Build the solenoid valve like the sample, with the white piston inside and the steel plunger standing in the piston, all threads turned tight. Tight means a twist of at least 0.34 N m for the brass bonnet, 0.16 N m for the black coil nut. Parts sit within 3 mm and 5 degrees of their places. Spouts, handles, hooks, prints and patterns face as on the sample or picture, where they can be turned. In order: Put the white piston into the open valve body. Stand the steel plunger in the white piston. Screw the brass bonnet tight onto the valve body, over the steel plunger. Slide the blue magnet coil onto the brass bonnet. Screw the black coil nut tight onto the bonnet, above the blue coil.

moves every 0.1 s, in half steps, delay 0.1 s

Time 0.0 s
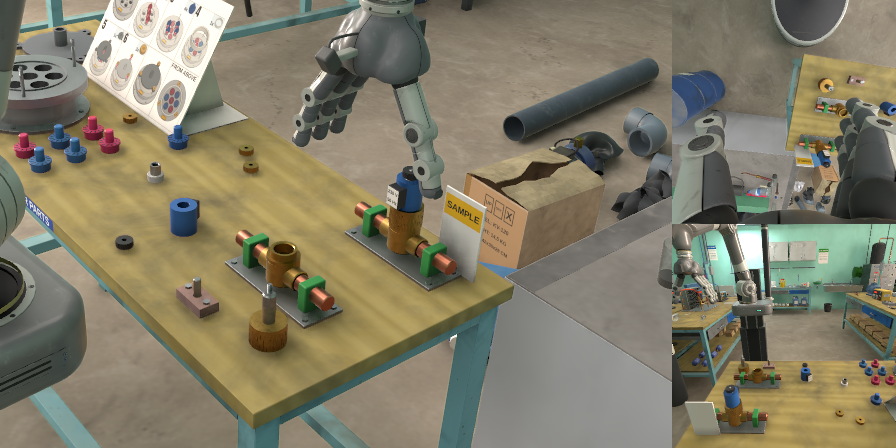C532 R520630504500600500429500571152t500408676i530590678m500590678r470590678e435537460

hold
Ri500503499r500503499
Ri500513494r500513494
Ri500520490r500520490
Ri500528482r500528482
Ri500522485r500522485
Ri500515489r500515489
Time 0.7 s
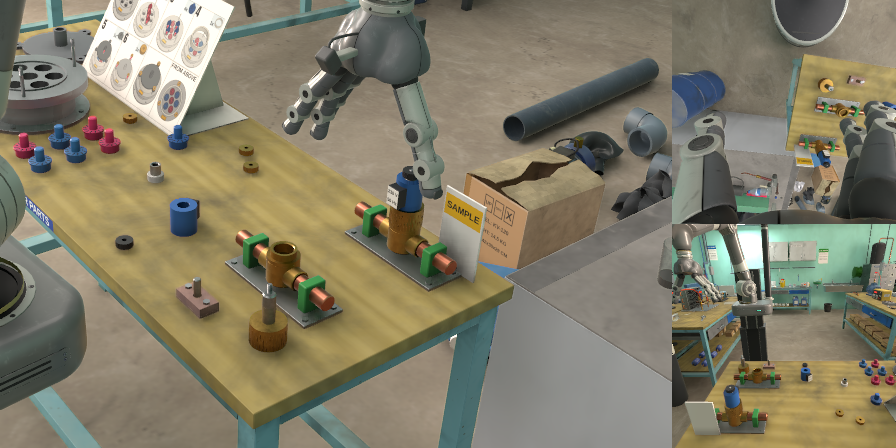C532 R520630504500600500429500571152t500407676i530613666m500590678r470613666e435537460

Ri500508494r500508494
hold
Rt500501500m500499500
R495504509t500509500m500491500
R485512525500496500500t500512500m500488500
R472524548502494499500t500511500m500489500
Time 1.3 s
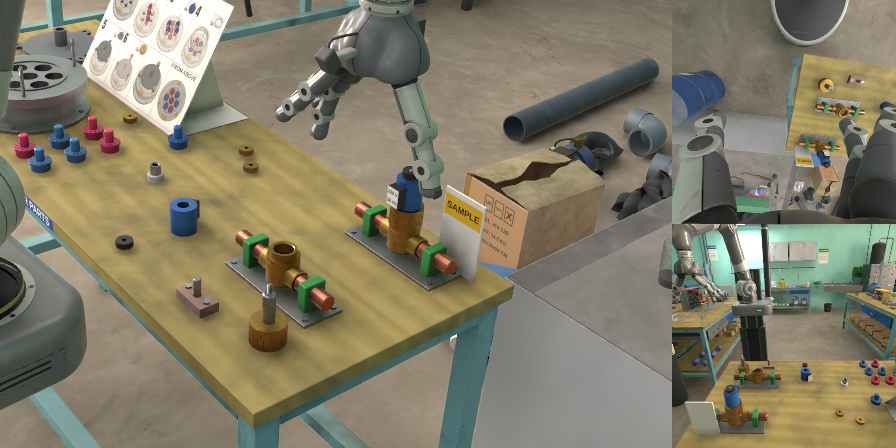C532 R520631505500600500429500571152t500409676i530624658m500588679r470624658e435537460

R459536570503492497500t500509499m500490499
R447544587503490497500t500508499m500489499
R442548596503488497500t500507500m500489500
R441550602505488496500t500507500m500488500
R441552602505488496500t500507500m500488500
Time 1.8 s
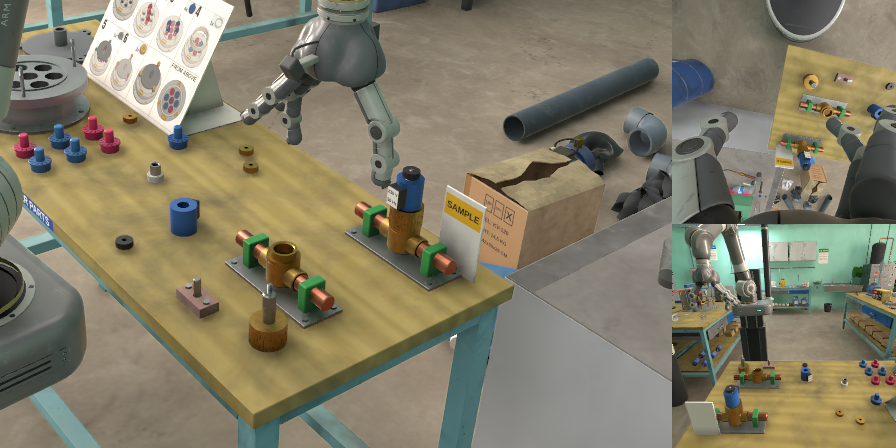C532 R508641525502600502424500565121t500425676i530624658m500569678r470624658e436537464

R440550600505486496500t500508500m500488500
R440552600506486498500t500508500m500488500
R441552602506488498500t500508500m500488500
R443550601506488498500t500509500m500488500
R441550602506486498500t500509500m500488500
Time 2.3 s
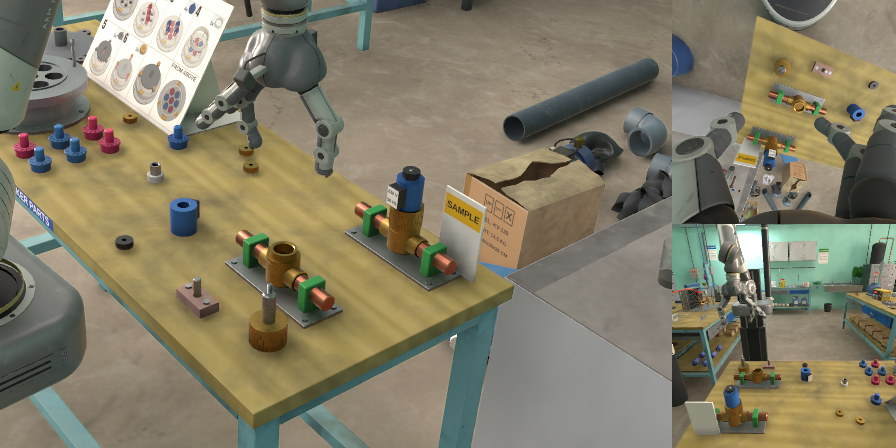C532 R492655553504600505417500555094t500434676i530624658m500551678r470624658e445541473

R441550602506486498500t500510500m500488500e544534557
R443550601506488498500t500510500m500488500
R443552601506488498500t500510500m500488500
R441552602506488498500t500511500m500489500
R441552602506488498500t500511500m500495500
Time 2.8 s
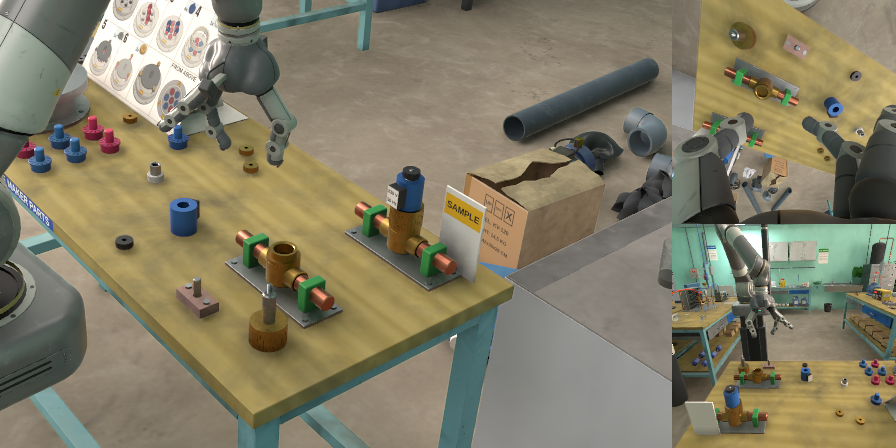C532 R475669580505599509411500545064t500447676i530624658m500534678r470624658e456550490

R444550602506488498500t500512500m500496500
R443550601506488498500t500512500
R443552601506486498500t500513500
R444552602506486498500t500505500
R444552602506488498500t500508497i500499500m500487496r500499500
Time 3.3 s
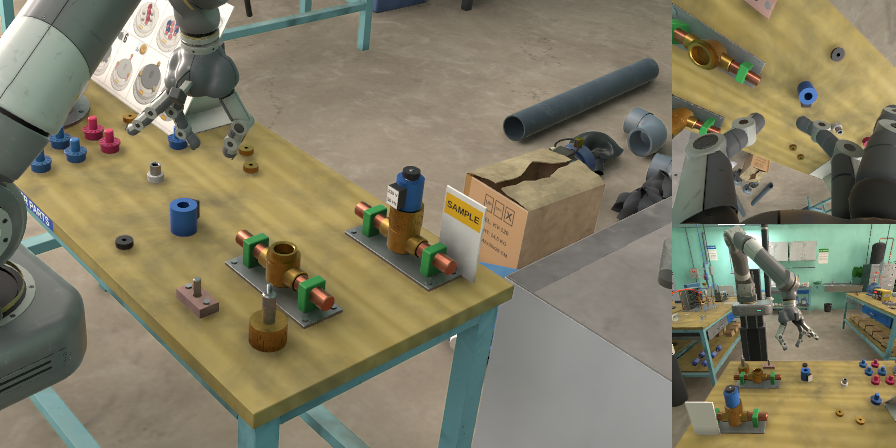C532 R459683608505599513406500534041t500463676i530624658m500527678r470624658e457565514

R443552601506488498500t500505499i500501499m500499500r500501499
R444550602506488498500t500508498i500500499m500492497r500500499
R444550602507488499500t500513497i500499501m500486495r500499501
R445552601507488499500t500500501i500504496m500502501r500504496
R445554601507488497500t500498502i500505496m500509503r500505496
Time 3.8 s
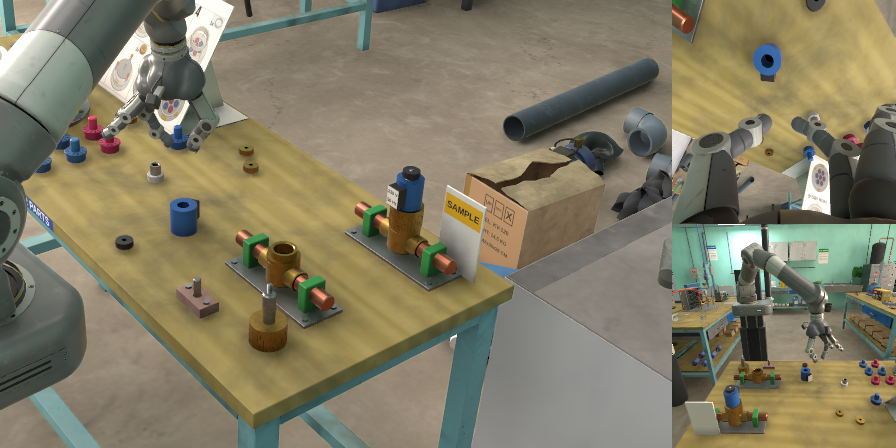C532 R442698636504598517403500523021t500473674i530620662m500517675r470620662e449586536

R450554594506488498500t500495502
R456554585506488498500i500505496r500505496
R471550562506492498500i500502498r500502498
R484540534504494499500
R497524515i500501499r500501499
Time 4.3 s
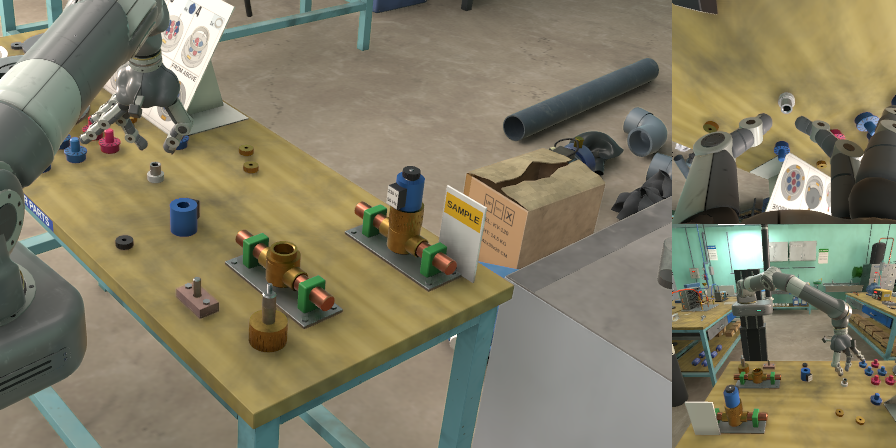C532 R428712659503598521401500513031t500471676i530624657m500526678r470624657e434614551

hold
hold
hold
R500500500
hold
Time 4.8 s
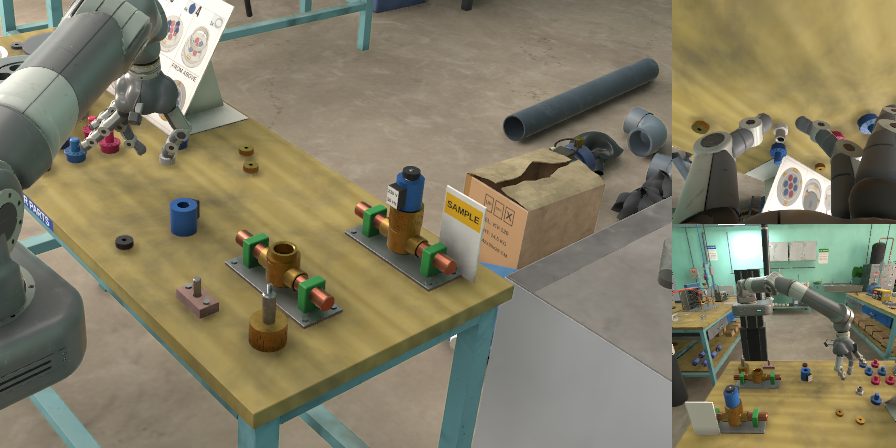C532 R428715661503598522401500512032t500471676i530623658m500526678r470623658e432618552

hold
hold
R501494502503514503500
R502488506503532507500
R503488510507552512500
R503490513510570518500
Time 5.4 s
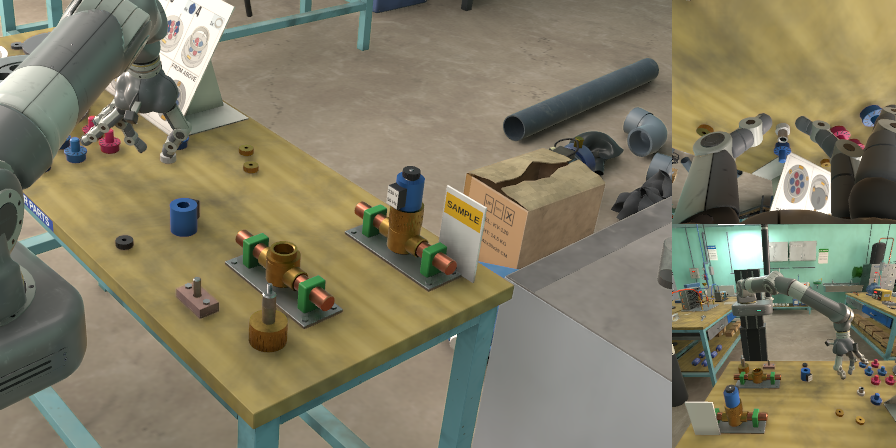C532 R428714662503597523403497523032t500471676i530623658m500526678r470623658e432617552

R501494517510584522500e484492503
R504494520512590524500e468488505
R502496522513592526500e470488501
R504498520514592527500
R505502516514590530500
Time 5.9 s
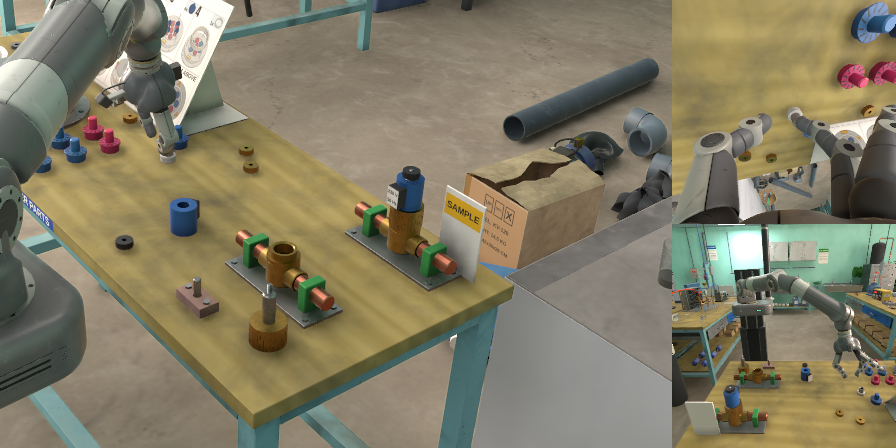C532 R428712667504595530450475583032t500471676i530623658m500526678r470623658e427614553

R505502519514588530500
R502502519514588533500
R501504517515586534500
R504506517513586536500
R505506519515586537500
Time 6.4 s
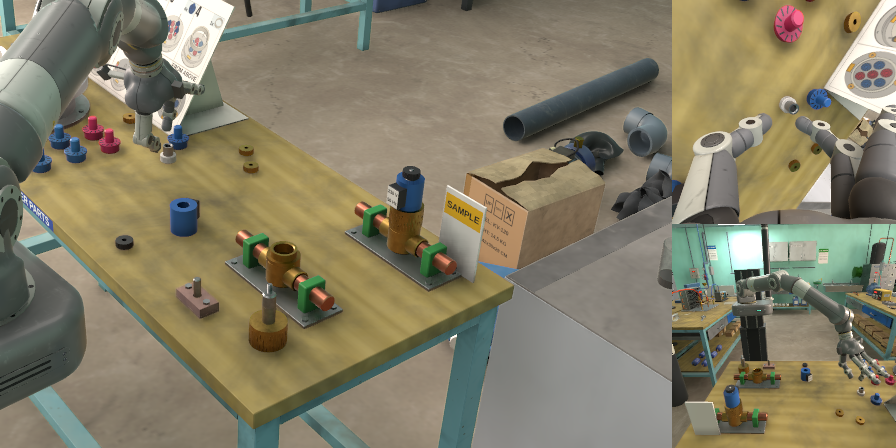C532 R430713673505592539537462585032t500471676i530623658m500526678r470623658e424615553

R504506520515586537500
R504504520514588540500
R502504519516584541500
R501506517516576539500
R503504513512560531500
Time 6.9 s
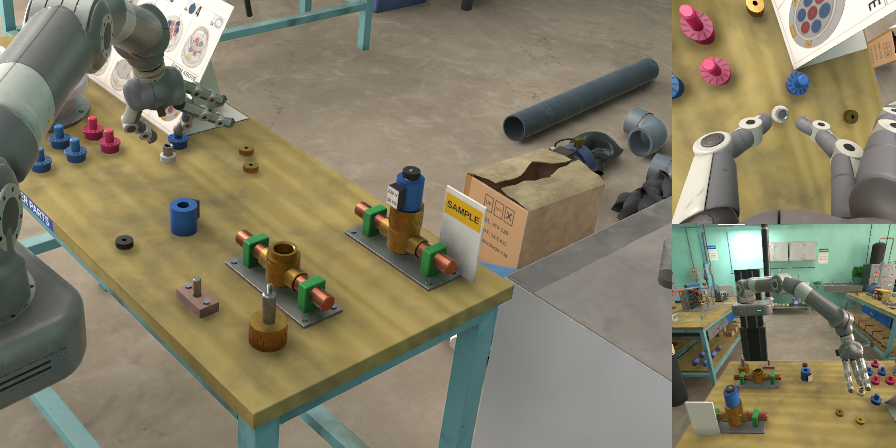C532 R430715678506589546596482522032t500471676i530623658m500526678r470623658e420618554

R502504509508542522500
R501502507504524512500
R500500503504510505500
hold
hold
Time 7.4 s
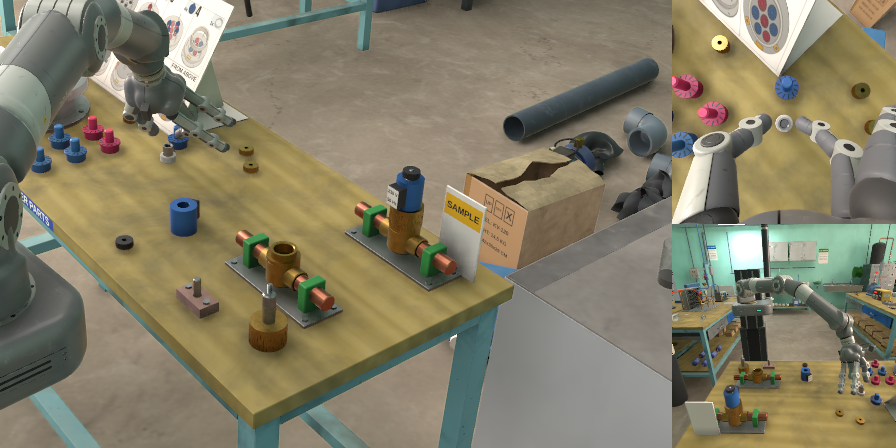C532 R431716681507587550599500485032t500471676i530623658m500526678r470623658e418620555

hold
R500502500
R502512499
R503524497
R503530497
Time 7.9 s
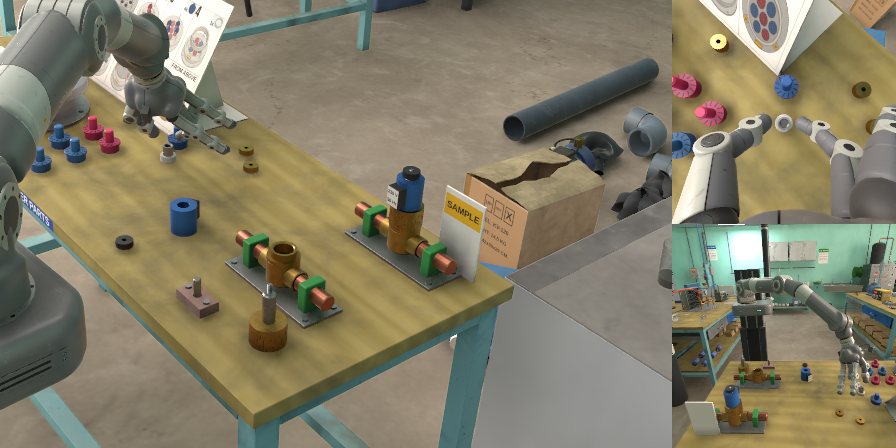C532 R431717681507586550599500486032t500471676i530623658m500526678r470623658e418620555

R502528499t500504500i500501499m500496500r500501499
R500522500500500500500t500505500m500495500
R500518500m500495500
R500510500t500505500i500502498m500495500r500502498
R500502500500498500500t500505500m500495500
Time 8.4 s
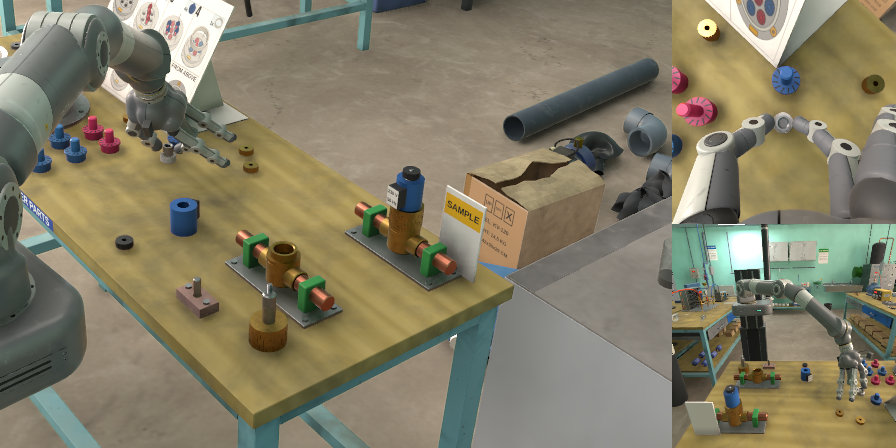C532 R431724681507587550599500486023t500475676i530622659m500522678r470622659e418626555

Rt500505500m500495500
R502500499500500500500t500505500m500495500
R500500500500502500500t500502499i500502498m500496498r500502498
Rt500504498i500499501m500492497r500499501
Ri500495504r500495504
